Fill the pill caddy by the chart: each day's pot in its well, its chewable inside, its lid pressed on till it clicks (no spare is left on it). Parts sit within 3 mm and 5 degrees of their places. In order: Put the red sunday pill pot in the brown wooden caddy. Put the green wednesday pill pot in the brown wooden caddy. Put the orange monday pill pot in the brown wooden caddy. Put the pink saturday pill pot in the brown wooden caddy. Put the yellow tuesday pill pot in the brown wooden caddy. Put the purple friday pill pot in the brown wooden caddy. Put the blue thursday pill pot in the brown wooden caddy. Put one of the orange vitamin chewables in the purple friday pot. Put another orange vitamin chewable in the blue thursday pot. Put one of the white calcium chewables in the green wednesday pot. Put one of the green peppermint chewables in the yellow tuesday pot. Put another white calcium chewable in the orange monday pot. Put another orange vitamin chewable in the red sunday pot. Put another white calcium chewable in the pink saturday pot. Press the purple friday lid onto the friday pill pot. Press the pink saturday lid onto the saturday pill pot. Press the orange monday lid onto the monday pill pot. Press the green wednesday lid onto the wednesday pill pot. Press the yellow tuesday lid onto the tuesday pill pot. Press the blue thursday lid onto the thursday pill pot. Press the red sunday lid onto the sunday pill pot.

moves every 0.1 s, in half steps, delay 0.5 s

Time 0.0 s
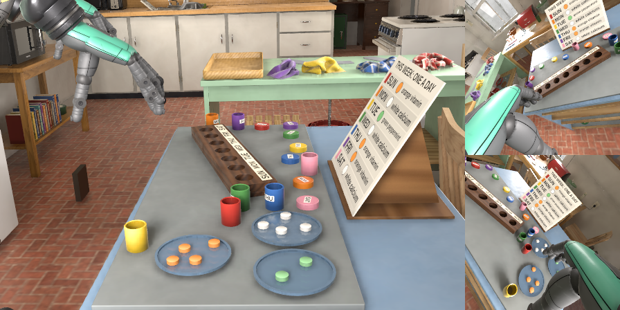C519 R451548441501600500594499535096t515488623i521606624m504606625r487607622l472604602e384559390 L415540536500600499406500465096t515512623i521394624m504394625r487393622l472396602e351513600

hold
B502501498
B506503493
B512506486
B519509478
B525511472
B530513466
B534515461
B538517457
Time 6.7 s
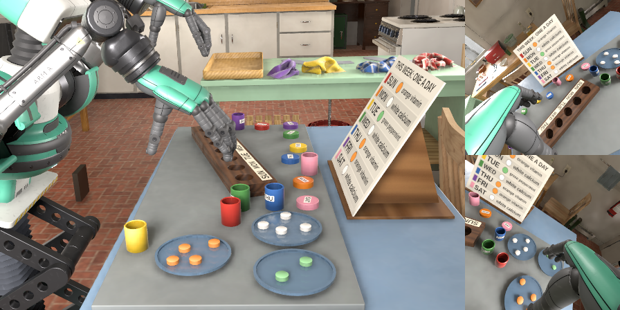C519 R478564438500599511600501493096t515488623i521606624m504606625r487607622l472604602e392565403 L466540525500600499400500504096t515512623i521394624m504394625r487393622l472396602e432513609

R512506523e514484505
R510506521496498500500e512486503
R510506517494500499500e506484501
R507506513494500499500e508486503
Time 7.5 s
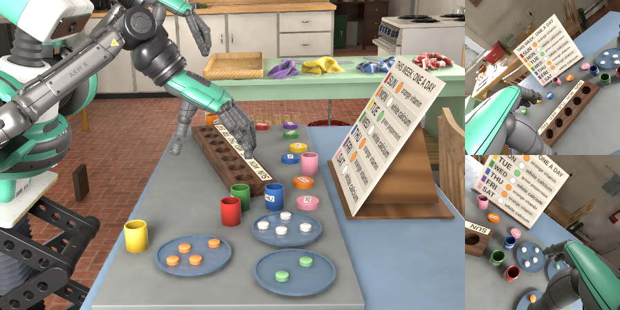C519 R486569451500600505600500496096t515488623i521606624m504606625r487607622l472604602e399559405 L466540525500600499400500504096t515512623i521394624m504394625r487393622l472396602e432513609

R500500502498500498500e500496500
hold
hold
hold
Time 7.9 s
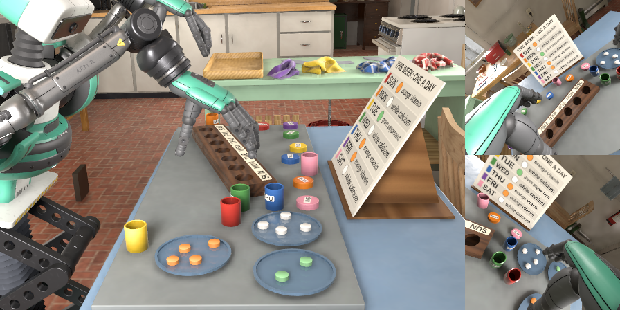C519 R487570453501600501600499496096t515488623i521606624m504606625r487607622l472604602e400556406 L466540525500600499400500504096t515512623i521394624m504394625r487393622l472396602e432513609

hold
Rr500497501
Ri501500500m501500500r500476499l501488505
Ri502500500m502500500r501442481l504457504
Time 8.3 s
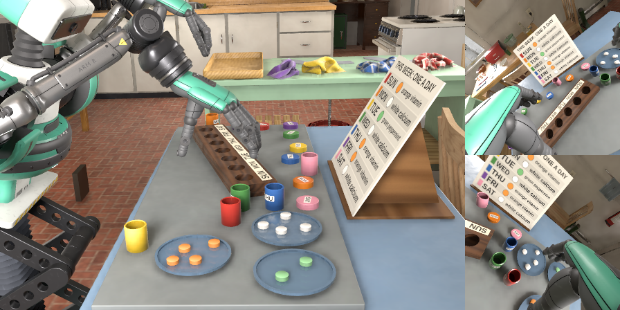C519 R487570453501600500600499496096t515488623i521606624m504606625r487607622l472604602e401555406 L466540525500600499400500504096t515512623i521394624m504394625r487393622l472396602e432513609

Rr502439455l507437481
Ri502500500r503461449l506449456
Rl503477456
hold
Rl500500494
Rr500501496l500501497
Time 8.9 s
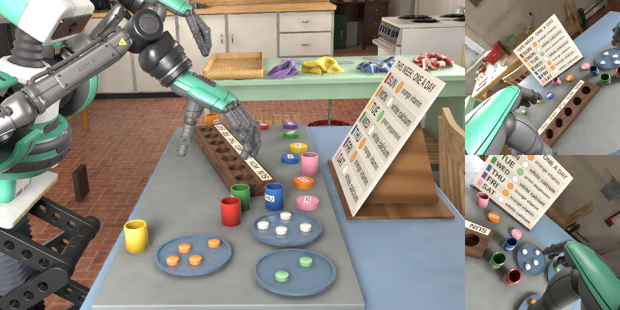C519 R487570453501600500600499496096t515488623i522605624m505606625r487579620l473589608e401555406 L466540525500600499400500504096t515512623i521394624m504394625r487393622l472396602e432513609

Rr500500498l501500498 Lr500504501
Rr500500498l500501498 Li501500500m501500500r500524499l501512505
Rr500500499 Li502500500m502500500r501558481l504543504
Lr502560455l507563481
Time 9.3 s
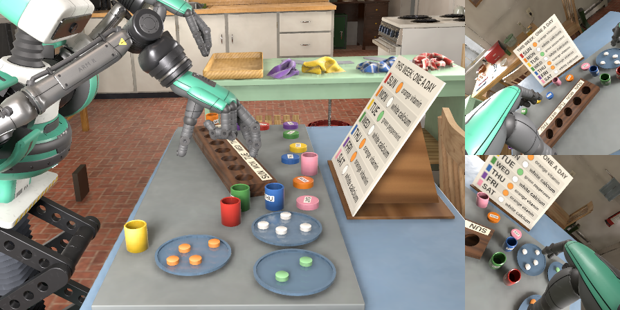C519 R487570453501600500600499496096t515488623i524605624m506606625r490540570l479538563e401555406 L466540525500600499400500504096t515512623i521394624m504394625r487393622l472396602e432513609

Li502500500r503539449l506551456
Ll503523456
Lr501501488
Ll500500494
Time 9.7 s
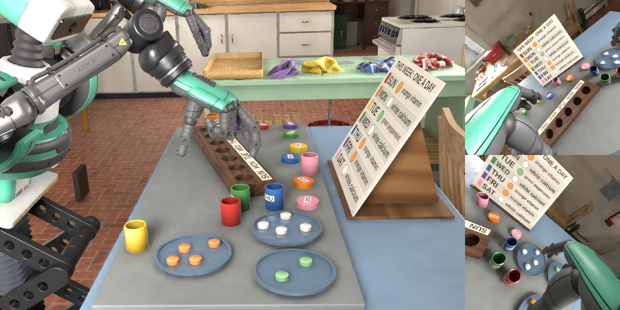C519 R487570453501600500600499496096t515488623i524605624m506606625r490540567l479539560e401555406 L466540525500600499400500504096t515512623i522394624m504394625r487409622l472403606e432513609

R500506502t500504501i500493501m500496500 L501500508t500497501i500507501m500504500r500500496l500499497
R505524506t500509501i500488501m500491500 L501506530t500491501i500512501m500509500
R509548511t500511501i500486501m500488500 L501512558t500489501i500514501m500512500
R514570519t500513500i500488500m500488500 L503518586t500488500i500512500m500512500
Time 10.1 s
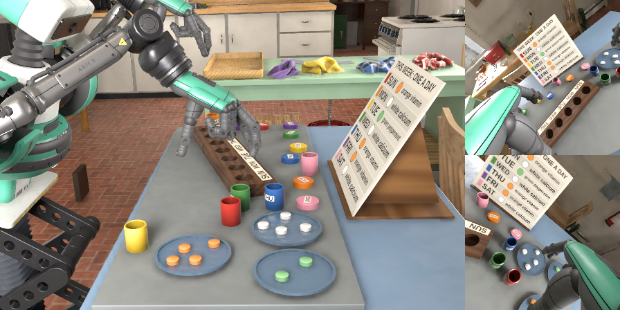C519 R487570453501600500600499496096t515488623i524605624m506606625r490540566l478539560e401555406 L466540525500600499400500504096t515512623i524395624m506394625r490460570l479462565e432513609

R516580523t500512500i500489500m500488500 L505522606t500489500i500511500m500512500e470540593
R514574521t500513500i500489500m500488500 L506524614t500488500i500511500m500512500e460546596
R509556515t500512500i500495500m501488500 L504522612t500487500i500505500m500512500e456552590
R505534508t500505500i500495500m501495500 L503522610t500495500i500505500m500505500e455560582
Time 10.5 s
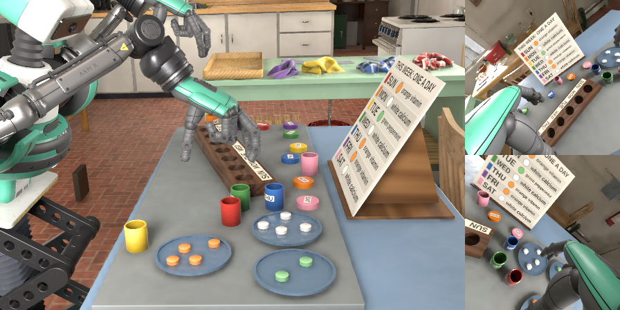C519 R488573454501600500600499496089t515494624i524596626m506600625r490540566l478539560e401555406 L466541529500600499400500504089t515506624i524404626m506400625r490460566l478461560e432514612

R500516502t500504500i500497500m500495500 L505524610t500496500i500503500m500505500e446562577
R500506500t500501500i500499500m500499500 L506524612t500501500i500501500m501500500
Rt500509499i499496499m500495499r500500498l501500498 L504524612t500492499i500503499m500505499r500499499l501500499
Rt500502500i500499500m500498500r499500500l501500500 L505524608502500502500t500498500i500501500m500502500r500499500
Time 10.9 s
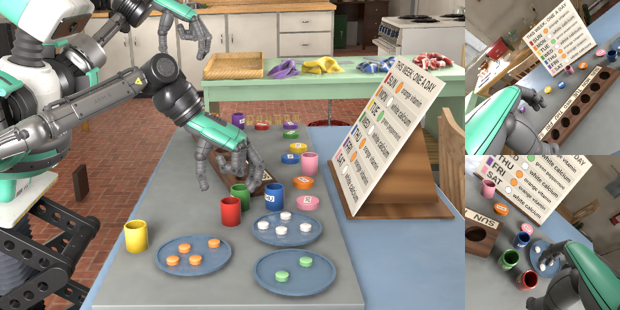C519 R491589458501600500600499496059t515509624i524582626m506585625r490540566l478539560e402558406 L467545551500600499400500504060t515492624i524418626m506415625r490460566l478461560e426522630

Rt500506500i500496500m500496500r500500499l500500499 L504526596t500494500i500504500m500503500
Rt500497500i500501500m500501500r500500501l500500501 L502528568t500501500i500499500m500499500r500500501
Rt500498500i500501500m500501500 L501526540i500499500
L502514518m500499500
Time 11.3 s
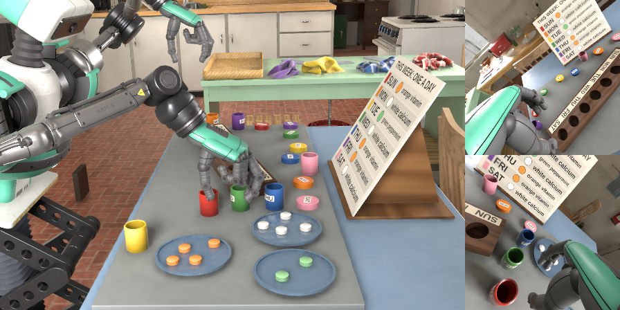C519 R492592458501600500600499496050t515514624i524579626m506579625r490540566l478539560e402559406 L468551574500600499400500504051t515487624i524421626m506420625r490460566l478461560e415535646

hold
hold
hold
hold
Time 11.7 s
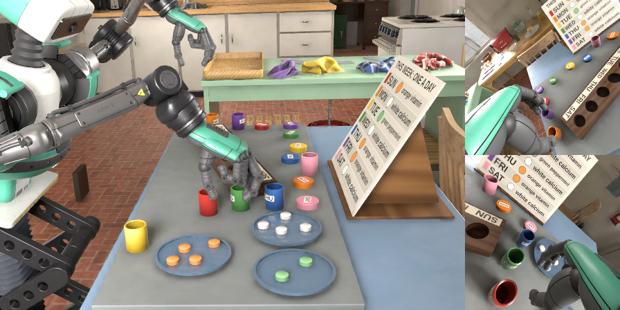C519 R492592459501600500600499496044t515518624i523576625m506577625r490540565l479539559e402559406 L469556591500600499400500504045t515483624i524423625m506423625r490460566l479461559e404548655

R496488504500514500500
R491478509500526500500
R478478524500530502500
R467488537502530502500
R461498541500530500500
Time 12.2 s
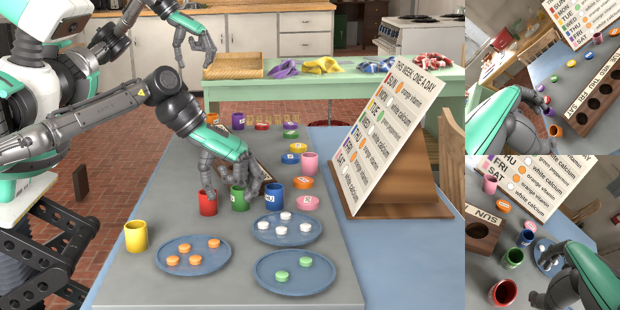C519 R492592458501600500600499496046t515516624i524578625m506578625r490540566l479539560e402559406 L469557593500600500400500504047t515484624i524422625m506422625r490460566l479461559e402550656

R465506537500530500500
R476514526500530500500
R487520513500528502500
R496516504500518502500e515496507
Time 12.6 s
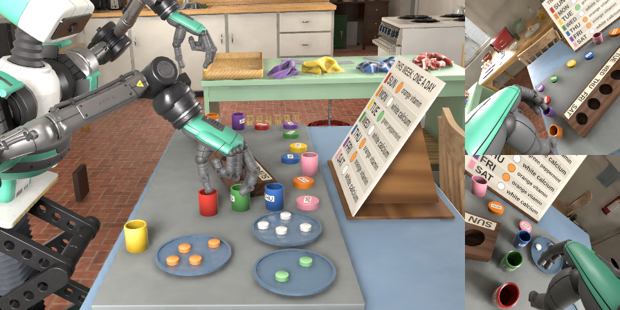C519 R490589461501600500598499482046t515516624i524578625m506578625r490540566l479539560e405558407 L469557593500600500400500504047t515484624i524422625m506422625r490460566l479461559e402550656

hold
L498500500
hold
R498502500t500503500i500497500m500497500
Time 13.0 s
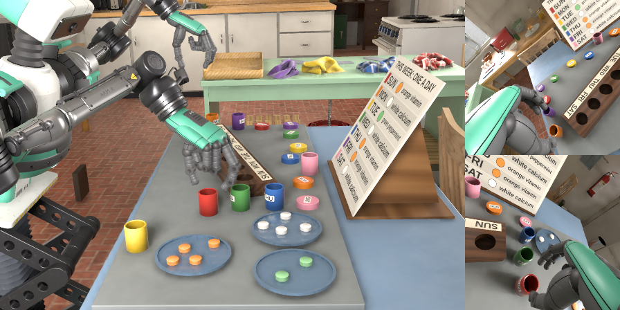C519 R483590468502600501592499461046t515516624i524578625m506578625r490540566l479539560e410558409 L469557593500600500400500504047t515484624i524422625m506422625r490460566l479461559e402550656

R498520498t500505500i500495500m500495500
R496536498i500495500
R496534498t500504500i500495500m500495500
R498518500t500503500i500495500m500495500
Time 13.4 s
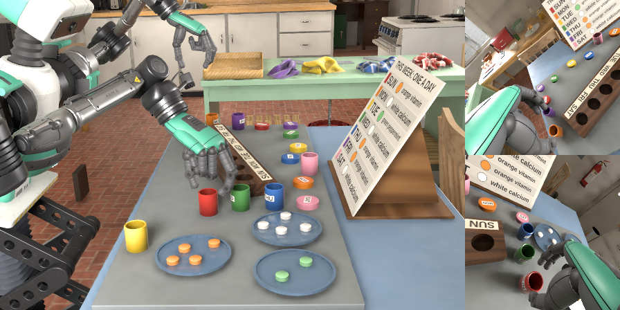C519 R483592469501600501588499453046t515516624i524578625m506578625r490540566l479539560e412557410 L469557593500600500400500504047t515484624i524422625m506422625r490460566l479461559e402549656

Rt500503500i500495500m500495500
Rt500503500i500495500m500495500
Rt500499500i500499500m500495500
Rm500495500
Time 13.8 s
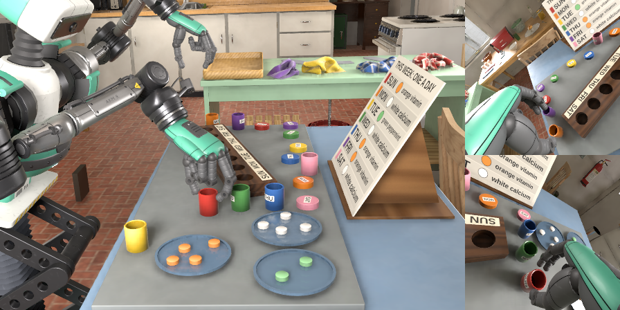C519 R482596468501600501588500453039t515520624i524573625m506574625r490540566l479539560e411558410 L469558593500600500400500504047t515484624i524422625m506422625r490460566l479461559e402550656

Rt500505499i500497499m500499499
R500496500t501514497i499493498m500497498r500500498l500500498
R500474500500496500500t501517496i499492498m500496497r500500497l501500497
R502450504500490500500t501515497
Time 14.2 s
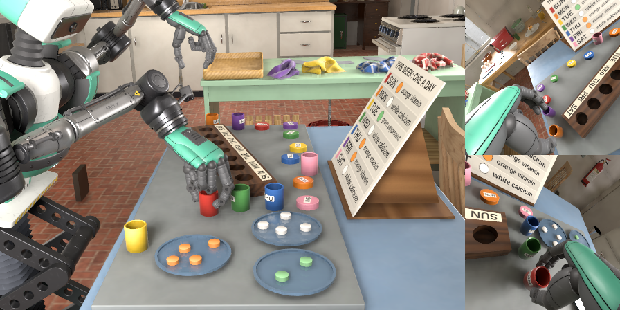C519 R482598469501600501589500453031t515522624i524569626m506568625r490540566l479539560e411559410 L469558593500600500400500504047t515484624i524422625m506422625r490460566l479461559e402550656

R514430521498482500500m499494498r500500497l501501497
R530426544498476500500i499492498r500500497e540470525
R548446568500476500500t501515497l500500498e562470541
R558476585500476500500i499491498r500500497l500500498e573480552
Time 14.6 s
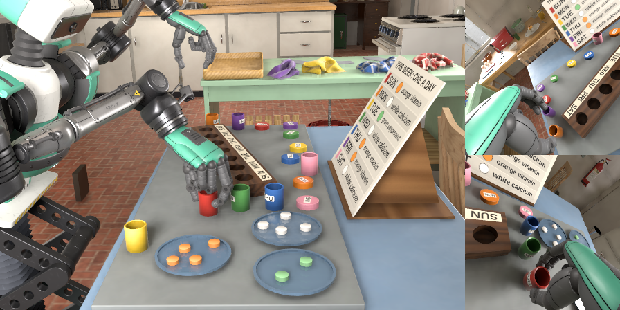C519 R482598468501600501589500453030t515522624i524568625m506566625r490540566l479539559e411559410 L469558593500600500400500504047t515484624i524422625m506422625r490460566l479461559e402550656

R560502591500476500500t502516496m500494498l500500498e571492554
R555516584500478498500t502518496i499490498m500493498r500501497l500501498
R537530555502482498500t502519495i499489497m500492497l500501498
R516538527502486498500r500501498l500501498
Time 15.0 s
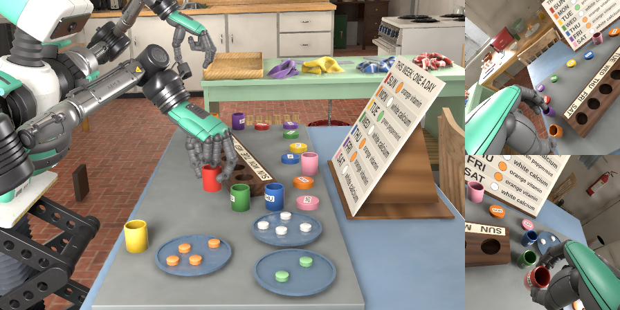C519 R485586473501600500593499464028t515524624i524568625m506566624r490540562l479540556e415555412 L469557592500600500400500504047t515484624i524422625m506422625r490460566l479461559e402549656

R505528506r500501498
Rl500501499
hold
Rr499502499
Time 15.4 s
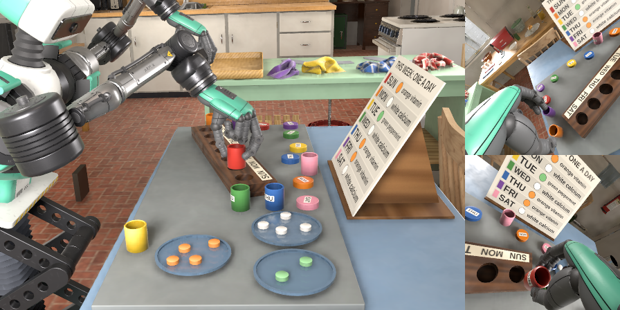C519 R497584490500600500598500480028t515524624i524568625m506566625r490540559l479540553e429552423 L469558593500600500400500504047t515484624i524422625m506422625r490460566l479461559e402550656

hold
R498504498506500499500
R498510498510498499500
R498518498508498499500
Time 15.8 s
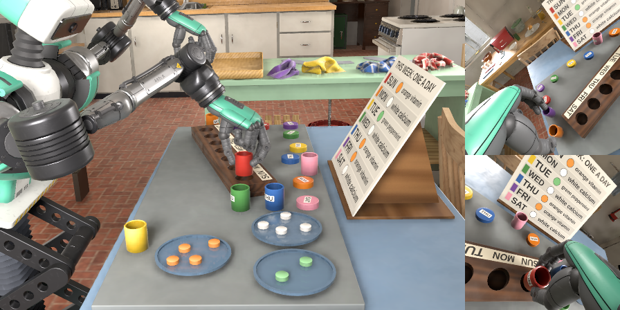C519 R499589494501600500599499486028t515524624i524567625m506566625r490541556l478541551e431555424 L469557592500600500400500504047t515484624i524422625m506422625r490460566l479461559e402550656

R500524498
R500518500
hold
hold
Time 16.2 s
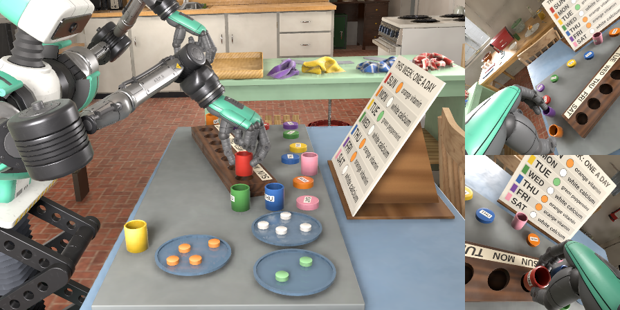C519 R499590494501600502599499486028t515524624i524567625m506566625r490543556l478542551e430555424 L469558593500600500400500504047t515484624i524422625m506422625r490460566l479461559e402550656

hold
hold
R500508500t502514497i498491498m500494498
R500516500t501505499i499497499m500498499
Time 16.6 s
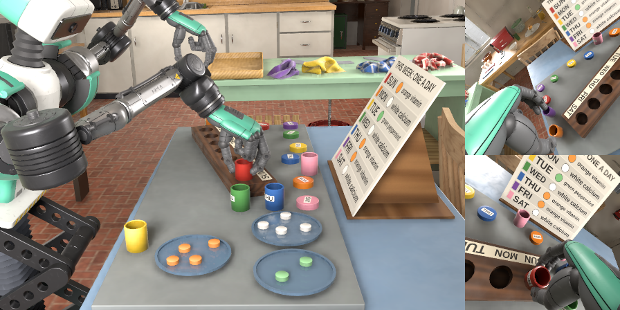C519 R499594493501600505599499487028t515524624i524567625m506566625r490543556l478542551e429558422 L469558593500600500400500504047t515484624i524422625m506422625r490460566l479461559e402550656

Rt500499500i500501500m500501500
Rt500499500i501501500
R498500500t500499500i501502500m500502500
R498498500500502500500t500498500i500502500m500503500
R500486498500514500500t500495500i500507500m500507500r500499501l500499501
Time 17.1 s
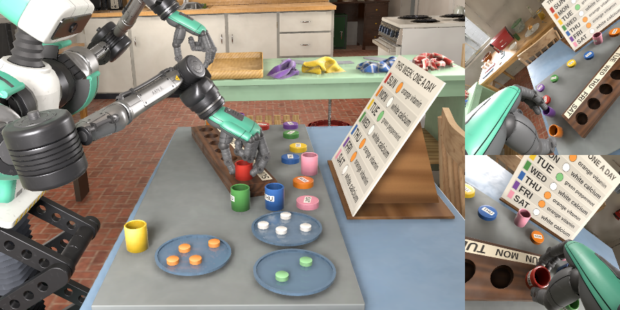C519 R499595494501600505599499487028t515524624i524568625m506566625r490543556l478542551e429558422 L469558593500600500400500504047t515484624i524422625m506422625r490460566l479461559e402550656

R499474494498526500500t500493500i499508500m500509500r500499502l500500503
R498470476498532502500t500496500r500498506l500499504e507480509
R496474454496534502500t500498500r500499504l501497504e494480497
R495484440496534502500r500497504l501498505
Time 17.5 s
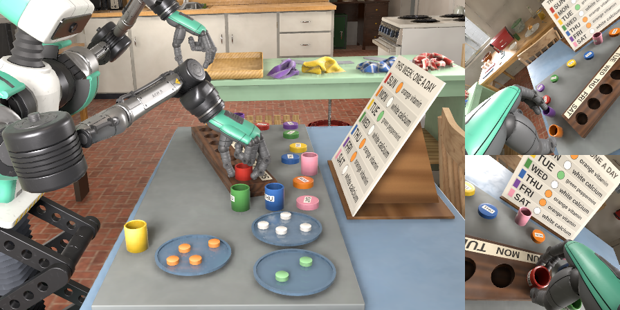C519 R499596494501600505599499487032t515522624i525570625m506568625r490543556l478542551e429559422 L469558593500600500400500504047t515484624i524422625m506422625r490460566l479461559e402550656

R494494436498534500500r500498504l500500503
R494500436498534500500l500501503
R495502442496534502500l501500502
R496506458496534502500r500501501
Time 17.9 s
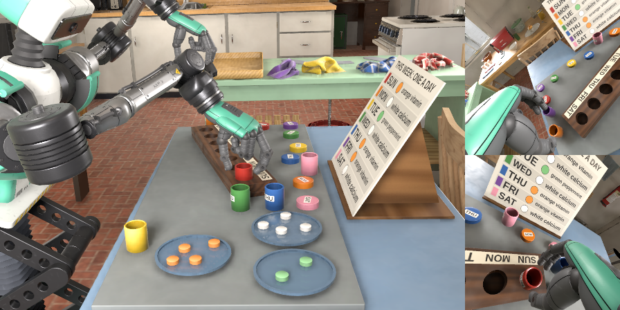C519 R499591490501600504595500469046t515516624i524578626m506577625r490541560l478541554e431556424 L469558593500600500400500504047t515484624i524422625m506422625r490460566l479461559e402550656

R498512474496532502500r500501501
R499510488498520500500r500501501
Rr500501501
hold
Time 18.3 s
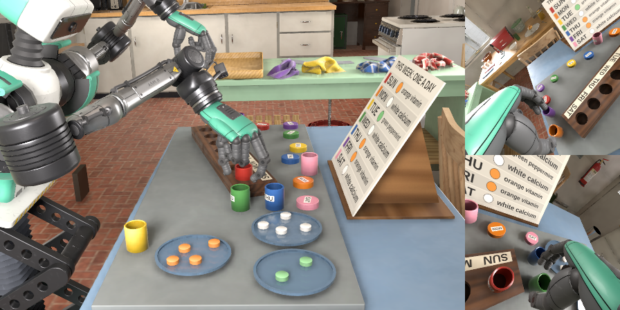C519 R498590477502600502585500447047t515516624i524578626m506577625r490539564l478540558e427555421 L469558593500600500400500504047t515484624i524422625m506422625r490460566l479461559e402550656

hold
R496520500t500505500i500495500m500496500
R496538500498500500500e495506494
R496536498t500505500i500495500m500496501
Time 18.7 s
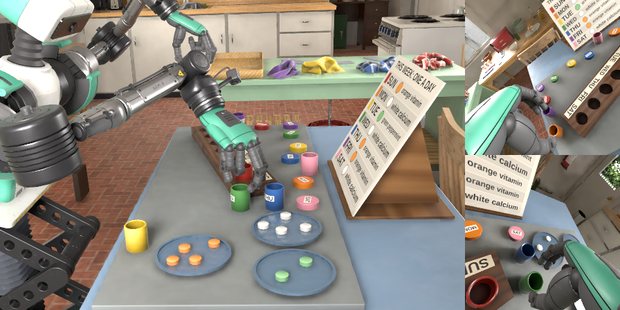C519 R497592472501600501574500432047t515516624i524578626m506577625r490540565l479539559e428556421 L469558593500600500400500504047t515484624i524422625m506422625r490460566l479461559e402550656

R498516500t500504500i500495500m500496501
Rt500504500i500495500m500496500
Rt500504500i500495500m500494500
R500500500t500504500i500494500m500494500
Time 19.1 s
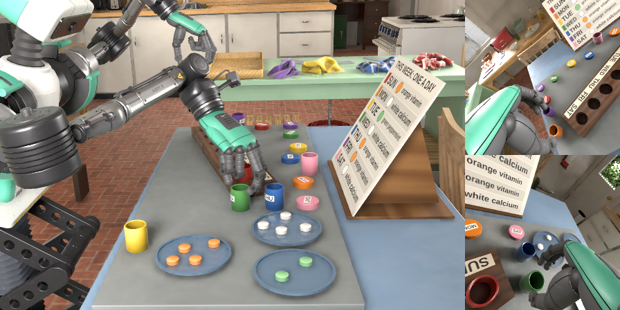C519 R497595472501600500574499432043t515518624i524576626m506576625r490540566l479539559e427556421 L469557593500600500400500504047t515484624i524422625m506422625r490460566l479461559e402550656

Rt500499500i500499500m500495500
Rm500494500
R498496500t501506499i500496499m500498499
R500474500500492500500t501516497i499492498m500496498r500500498l500500498
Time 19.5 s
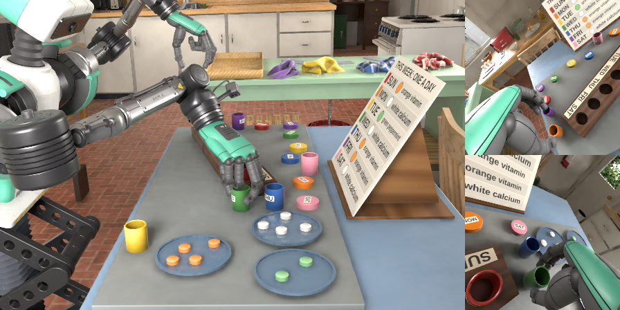C519 R497598472501600500574499432033t515522624i524570626m506570625r490540566l479539559e427557421 L469557593500600500400500504047t515484624i524422625m506422625r490460566l479461559e402550656

R500448504500484500500t501518496i499491498m500496497r500500497
R496426524500474500500m500494497l501500497
R492422549500468500500i499491498r500500497
R489446579500466500500i499490498m500493498r500500497l501501498e522474524
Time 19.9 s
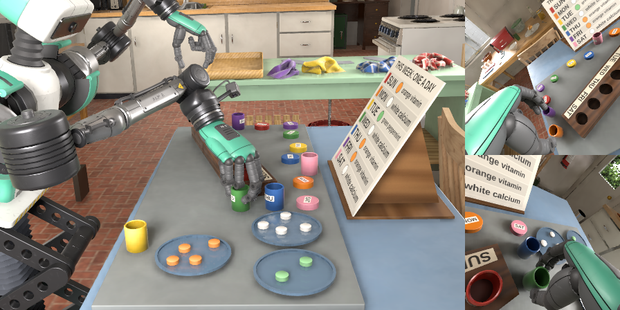C519 R497598472501600500574499432031t515521625i524569626m506565626r490540566l479539559e427557421 L469558593500600500400500504047t515484624i524422625m506422625r490460566l479461559e402550656

R487476602500466500500t502516497l500500498e535480539
R484496612500466502500t502516496r500500497l500500498e540486545
R484498614500466500500t503517496i498490497l500500498
R484500614500464500500t503519495m499492497r500501497l500501498
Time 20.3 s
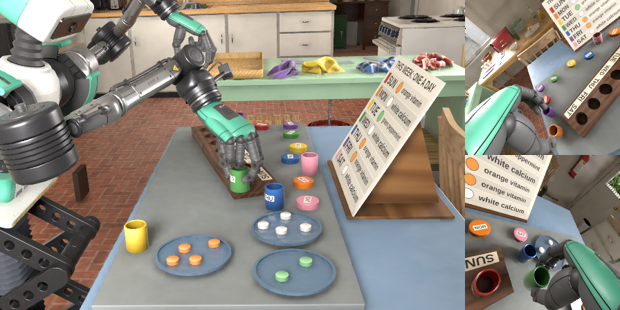C519 R496587475501600500582499443028t514524624i524568626m506566625r490540563l479539557e427555420 L469557592500600500400500504047t515484624i524422625m506422625r490460566l479461559e402550656

R484500614502464500500i498489497l500501498
R484500612502466500500t503521495i498488497r500501498l500501498e535494557
R484502612502466500500t503521494m500492497r500501498e534492563
R483508610500466500500l500501499e529494562
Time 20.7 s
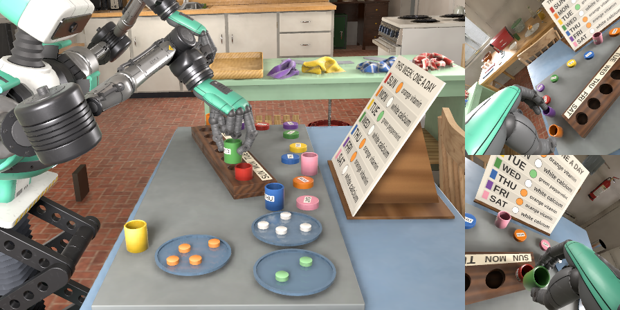C519 R494582496501600500594499465028t514524624i524568626m507566625r490540560l479540554e433550428 L469558593500600500400500504047t515484624i524422625m506422625r490460566l479461559e402550656

R485516600500468500500r499501499l500501499
R490528565502474500500
R494540529502482500500
R498528504502490500500
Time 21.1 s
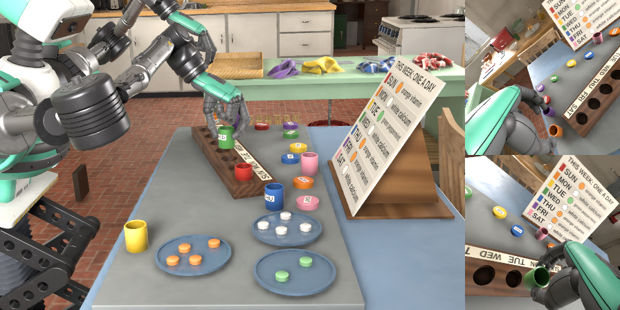C519 R490582520501600500599499489028t515524624i524568626m506565625r490541557l478541552e442549440 L469557593500600500400500504047t515484624i524422625m506422625r490460566l479461559e402550656

hold
R500500498
hold
R500500500
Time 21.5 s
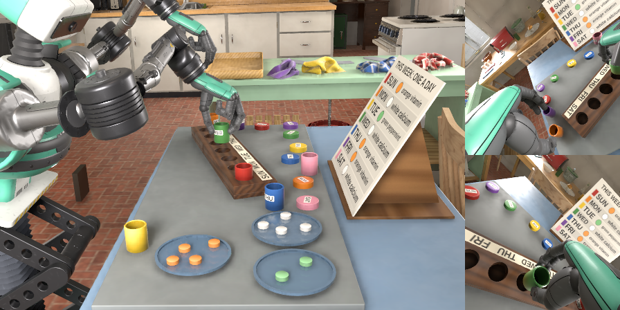C519 R488587537500600499599500510027t515524624i524568626m506565625r490542556l478542551e447550451 L469558593500600500400500504047t515484624i524422625m506422625r490460566l479461559e402549656

R502504498506500499500
R502508498510500499500
R500518498508500499500
R500524498504500500500t501520494i499487496r500501500
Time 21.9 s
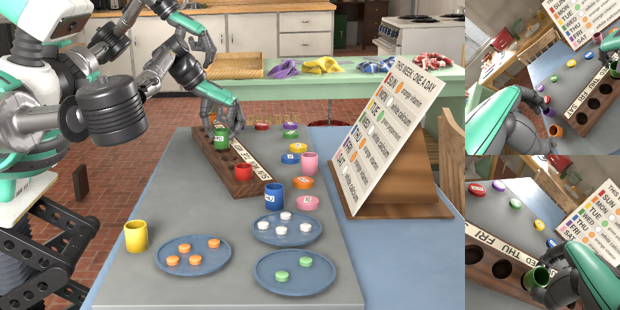C519 R488589537501600500599499513027t515524624i524568626m506565625r490542556l478542551e447552450 L469557593500600500400500504047t515484624i524422625m506422625r490460566l479461559e402549656

R500518500
hold
hold
hold
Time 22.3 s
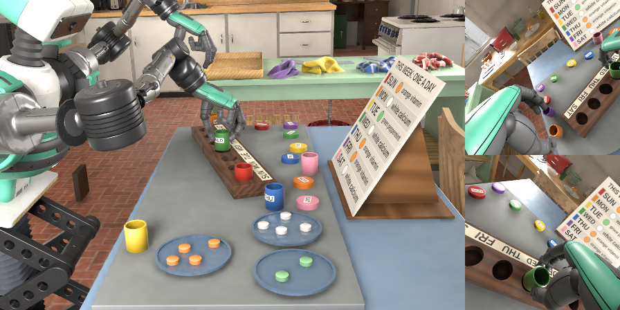C519 R488590537501600504599498513027t515524624i524568626m506565625r490542556l478542551e447553449 L469558593500600500400500504047t515484624i524422625m506422625r490460566l479461559e402549656

R498508500t502511498i499494499m500496499 L512536517
R498516500t501500500i499500500m500499500 L523572534
R500514500t500499500i500501500m500501500 L530594546
R500504500t500499500i500501500m500502500 L530596546
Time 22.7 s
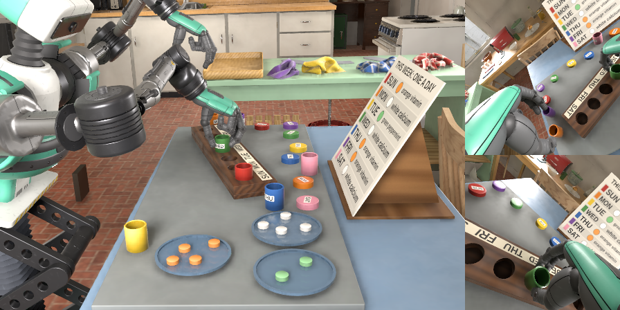C519 R488594537501600505599498513027t514524624i524567626m506565625r490543556l478542551e446555448 L469558593500600500400500504047t515484624i524422625m506422625r490460566l479461559e402549656

Rt500499500i500502500m500503500 L528596542
R500496498t500498500i500503500m500503500 L523592536
R500474496t500492500i500509500m500510500r500500503l501498502 L514574525
R497452488r500499504l500499503e493474491 L507554511500498498500
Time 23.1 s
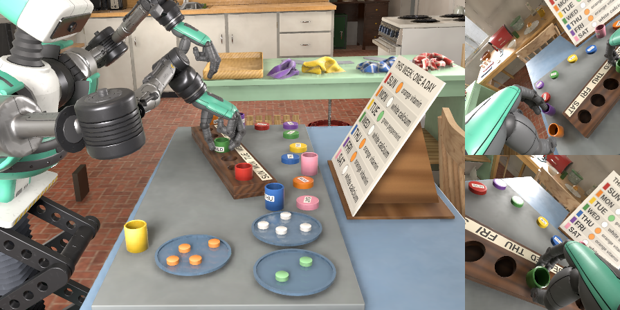C519 R488596537501600505599498513030t514523624i524568626m506566626r490543556l478542551e446556448 L472567597499600500400499504047t515484624i524422625m506422625r490460566l479461559e399553657

R488442455498500500500t501496500r500498507l501498506 L502528504
R477448420l500500504 L500510500
R471462396498500500500r500500503l500500502
R468474390t500501500r500500502l500500502
